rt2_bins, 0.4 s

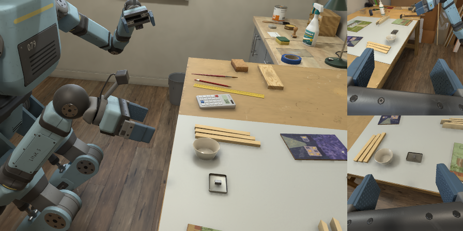R 590 -427 1096, 88 27 -39, 32 -94 8, 94. L 465 149 1181, 35 -93 -13, -92 -31 -25, 94. Camera 704 -1047 1495, -6 86 -51, 99 10 5

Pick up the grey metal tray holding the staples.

0 195 139 97 128 155 96 0 128 128 128 128 128 128 0
